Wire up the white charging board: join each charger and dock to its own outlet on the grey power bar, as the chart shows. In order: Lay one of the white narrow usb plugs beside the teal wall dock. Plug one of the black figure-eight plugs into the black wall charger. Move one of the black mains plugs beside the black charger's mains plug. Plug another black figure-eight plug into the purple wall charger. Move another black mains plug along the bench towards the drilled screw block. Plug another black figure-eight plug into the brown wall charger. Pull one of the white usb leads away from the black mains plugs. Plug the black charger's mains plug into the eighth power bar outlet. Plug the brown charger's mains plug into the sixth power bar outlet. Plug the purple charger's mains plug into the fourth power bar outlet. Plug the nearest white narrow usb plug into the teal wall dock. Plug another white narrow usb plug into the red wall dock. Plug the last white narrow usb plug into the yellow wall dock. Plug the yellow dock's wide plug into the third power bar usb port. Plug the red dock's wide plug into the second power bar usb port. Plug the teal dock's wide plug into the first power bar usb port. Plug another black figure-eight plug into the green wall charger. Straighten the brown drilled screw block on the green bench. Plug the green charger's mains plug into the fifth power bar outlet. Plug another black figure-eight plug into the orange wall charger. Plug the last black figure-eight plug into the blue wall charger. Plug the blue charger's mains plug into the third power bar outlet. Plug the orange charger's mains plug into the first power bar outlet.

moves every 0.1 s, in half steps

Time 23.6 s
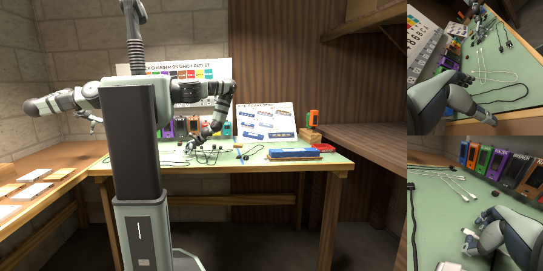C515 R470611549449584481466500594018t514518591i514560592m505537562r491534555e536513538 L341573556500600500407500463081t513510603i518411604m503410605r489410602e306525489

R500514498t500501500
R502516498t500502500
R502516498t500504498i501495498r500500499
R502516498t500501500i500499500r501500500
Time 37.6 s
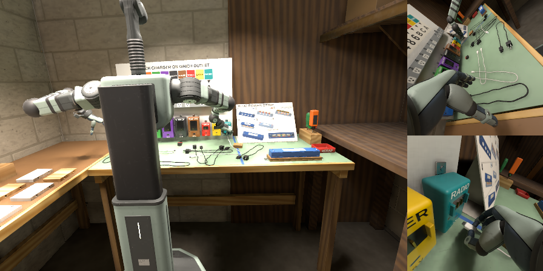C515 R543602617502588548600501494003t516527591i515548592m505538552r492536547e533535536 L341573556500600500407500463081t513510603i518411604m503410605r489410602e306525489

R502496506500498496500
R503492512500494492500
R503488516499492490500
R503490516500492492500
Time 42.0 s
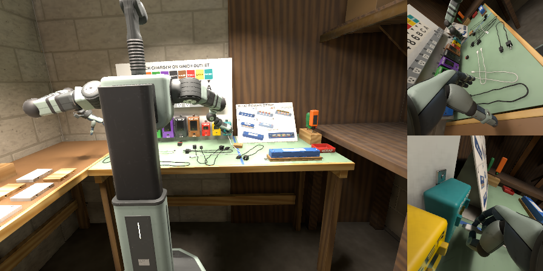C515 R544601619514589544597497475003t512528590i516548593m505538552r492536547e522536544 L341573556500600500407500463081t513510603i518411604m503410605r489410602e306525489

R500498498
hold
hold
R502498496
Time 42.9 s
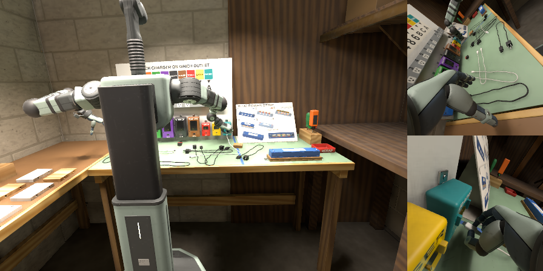C515 R544601620511589544598497481003t516527591i515548592m505538552r492536547e524536543 L341573557500600500407500463081t513510603i518411604m503410605r489410602e306525489

R502500502498476502500
R500498502498476500500
R500496504500478500500
R500498506500486502500
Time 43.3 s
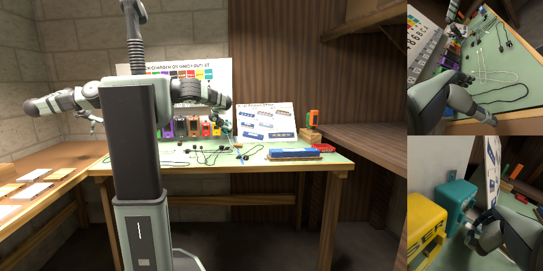C515 R544601621504589545600497498003t516527591i515548592m505538552r492536547e530534539 L341573556500600500407500463081t513510603i518411604m503410605r489410602e306525489

R502498508
R502500506
R502502502
R504502500
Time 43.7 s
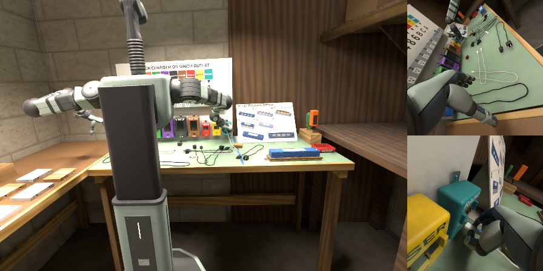C515 R544601622502590545600498500003t516527591i515548592m505538552r492536547e530534539 L341573556500600500407500463081t513510603i518411604m503410605r489410602e306525489

R506504500
R506504502
R506504502
R502498502
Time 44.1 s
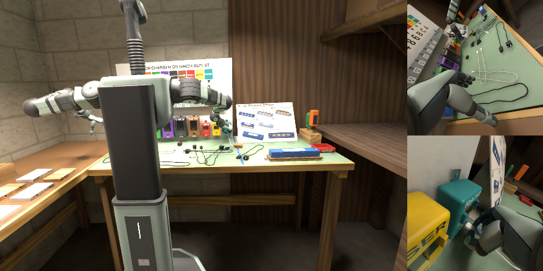C515 R545602622502589545600498501003t516527591i515548592m505538552r492536547e530534539 L341573556500600500407500463081t513510603i518411604m503410605r489410602e306525489

R500496504502500498500
R498494506502500492500
R496492508499502490500
R497492510500502506500
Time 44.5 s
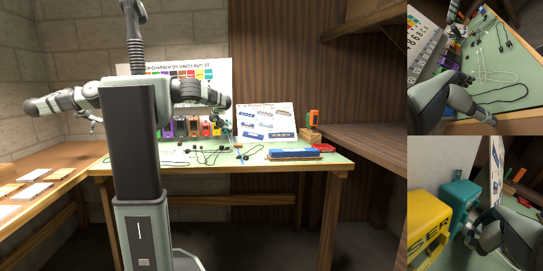C515 R545601622506590544600493501003t516527591i515548592m505538552r492536547e529534540 L341573556500600500407500463081t513510603i518411604m503410605r489410602e306525489

R499494512503502520500
R499496510502500506500
R499494510501500484500
R496494508501500488500
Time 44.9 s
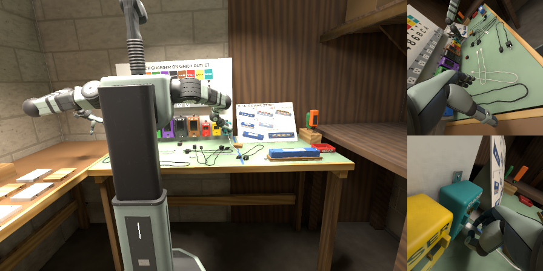C515 R544601622502590544600497501003t515527591i515548592m505538552r492536547e528534541 L341573556500600500407500463081t513510603i518411604m503410605r489410602e306525489

R496494508502500506500
hold
hold
hold
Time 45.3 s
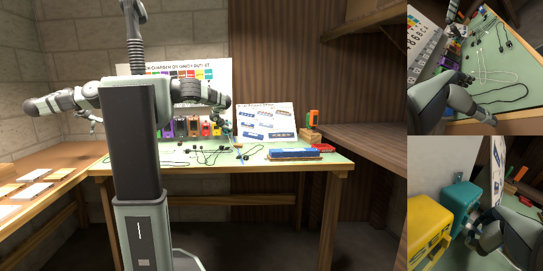C515 R544601623502590544600497501003t515527591i515548592m505538552r492536547e529534540 L341573556500600500407500463081t513510603i518411604m503410605r489410602e306525489

R496496506502502502500
hold
hold
R500496502t502519489i504482487
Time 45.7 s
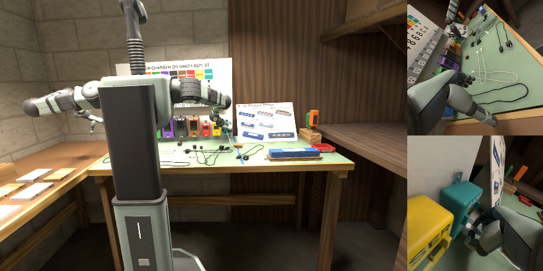C515 R544601623502590544600497500003t515527591i515548592m505538552r492536547e529534540 L341573556500600500407500463081t513510603i518411604m503410605r489410602e306525489

R502498500t501507497i502493497
R502498498t500499500i500500501
Ri499501500
Rt500499500
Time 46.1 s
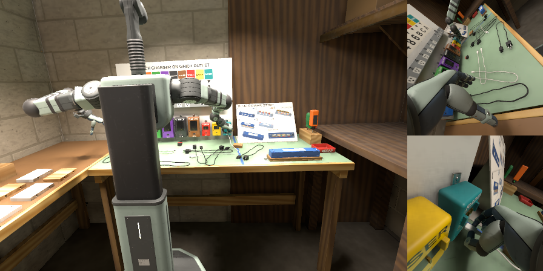C515 R545601623502589545600498500005t514526591i515549593m505538552r492536547e530534540 L341573556500600500407500463081t513510603i518411604m503410605r489410602e306525489

Rt500499500i499501499
R497500490502502502500t501497499i500503499
R497500480504506502500t500494500i499508499m500499503r500499502
R499502474506508504500t500496500m500498506r500499504
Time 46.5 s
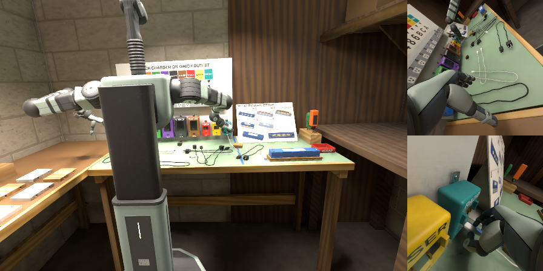C515 R544601621502589546600498498010t515523590i515552592m505538553r492536548e531534539 L341573557500600500407500463081t513510603i518411604m503410605r489410602e306525489

R497502476506508504500t500499500i500504500m500498506r500499504
R499500484t500502500m500499506r500499505
Ri500499500m500500504r500499504
Rm500501503r500499504
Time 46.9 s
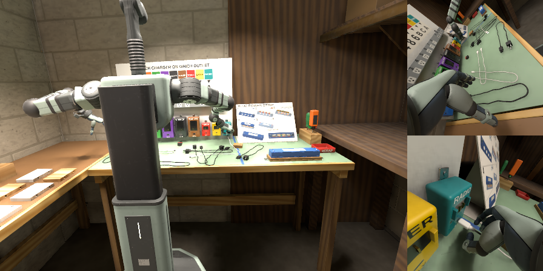C515 R544601618503587549600500495011t515522591i515556592m505536560r492534553e532535537 L341573556500600500407500463081t513510603i518411604m503410605r489410602e306525489

hold
Rt500501500i500498500
R502500498t500504500i501495500m500500501
R500502498t500504500
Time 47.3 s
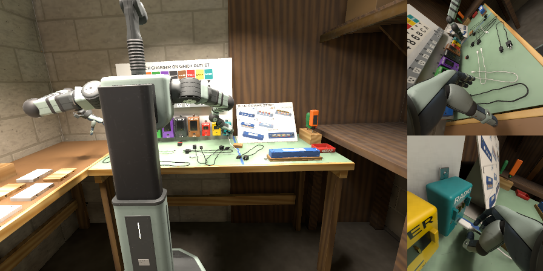C515 R544601619503587548600500495009t515524591i515554592m505537562r492533556e532535537 L341573556500600500407500463081t513510603i518411604m503410605r489410602e306525489

R500502498t500504500i501495500
Ri500495500
Rt500502500i500495500
Rt500502500i500495500
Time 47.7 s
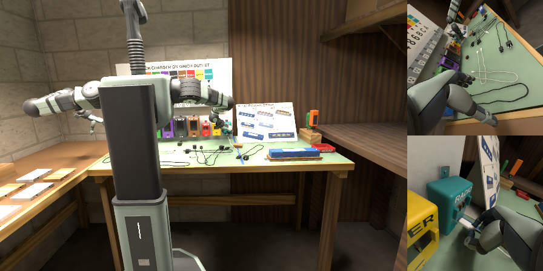C515 R543602619503587548600500495001t515528591i515547592m505537562r492533556e532535537 L341573556500600500407500463081t513510603i518411604m503410605r489410602e306525489

R502496500t500502500i501495500
R502494504t500504500i501495500
R498494506t500504497i501496497
R497496510t502514492i503488491m500500498r500500498
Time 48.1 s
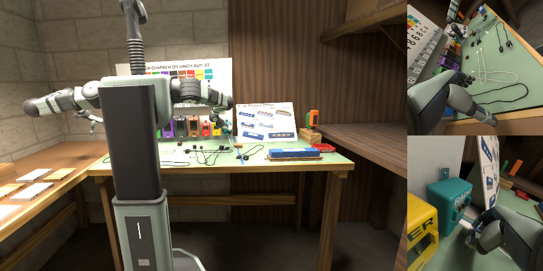C515 R544601619503588548600500495000t514529590i516545592m505537562r492533556e532535537 L341573556500600500407500463081t513510603i518411604m503410605r489410602e306525489

R495496514t504523484i505479482m500500497
R495496516t504523484i506478482r500500497
R493496518i505479483m500500497
R493498518t504520486i504482485m500500498r500500498
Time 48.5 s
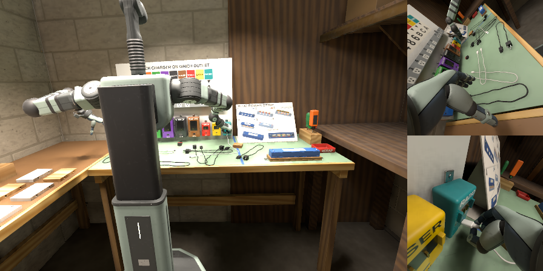C515 R543601621503588548600500495000t514534589i517540590m506537558r492534552e530535539 L341573556500600500407500463081t513510603i518411604m503410605r489410602e306525489

R495496512t505521484i505481483m500500497r500500498
R496494506t505522484m500500498r500500498
Rt505522483i505480481m500500498r500500498
Rt505523483m500500498r500500498
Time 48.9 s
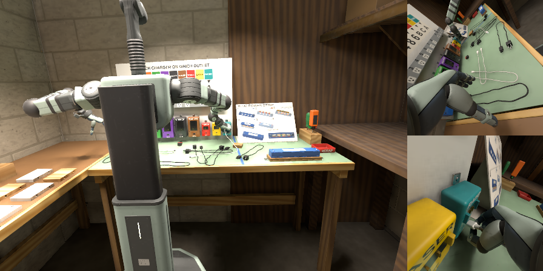C515 R542601623502587548600500495000t514535590i516540591m506537556r492534550e529534540 L341573556500600500407500463081t513510603i518411604m503410605r489410602e306525489

Rm500500498r500501498
Ri505480480m500500498r500501498
Rt502508495i501493495m500500499r500501499
Rt502507496i501494496m500500502r500501501
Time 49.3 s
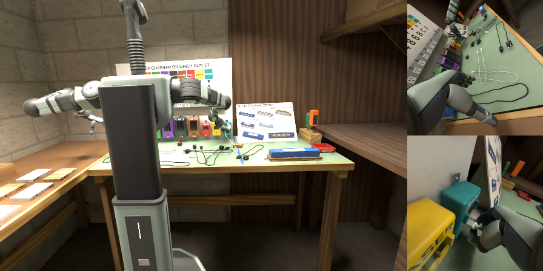C515 R542601623503587548600500495000t513535590i517540591m506537553r492535548e529534540 L341573556500600500407500463081t513510603i518411604m503410605r489410602e306525489

Rt503509495i502493495m500500503
Rt506523482i505479479m500500501
Rr500501499
Rm500501498r500501498
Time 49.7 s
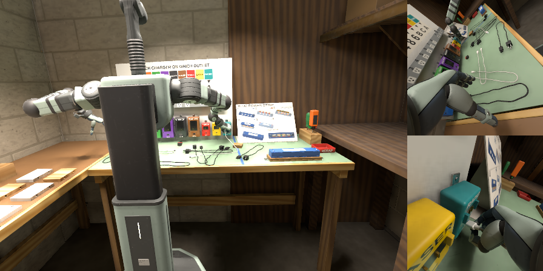C515 R542601623503587548600500495000t510540587i518535588m506537555r492536549e529534540 L341573556500600500407500463081t513510603i518411604m503410605r489410602e306525489

hold
Rt508516488i503489490m500501498
Rt508514490i502491493
Rt509512492i501496499r500500499
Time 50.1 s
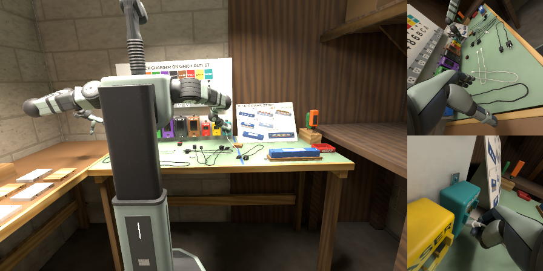C515 R543601623503587548600500495000t511548584i520523577m506538553r492536547e529534540 L341573556500600500407500463081t513510603i518411604m503410605r489410602e306525489

Rt508510493i500501504
Rt508510492i500500503
Rt508510491i500500501
Rt508510491i500499499
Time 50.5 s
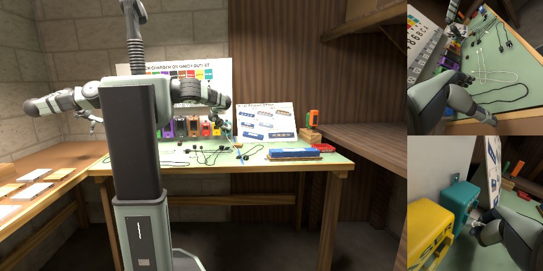C515 R542601623503587548600500495000t510550584i520523580m506538553r492536547e529534540 L341573556500600500407500463081t513510603i518411604m503410605r489410602e306525489

hold
hold
hold
hold
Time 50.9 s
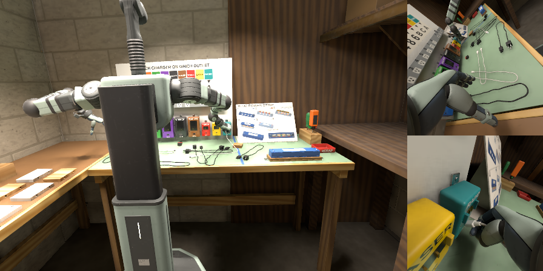C515 R542601623503587548600500495000t511550584i520524579m506538553r492536547e529534540 L341573556500600500407500463081t513510603i518411604m503410605r489410602e306525489

hold
hold
hold
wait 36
R499496486
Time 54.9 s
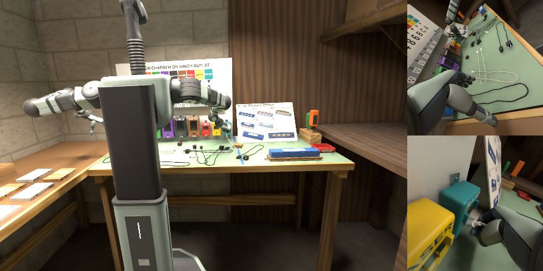C515 R542601623503587548600500495000t511550585i520524579m506538553r492536547e529534540 L341573556500600500407500463081t513510603i518411604m503410605r489410602e306525489

R499496472
R500496466
R500496466
R500494466
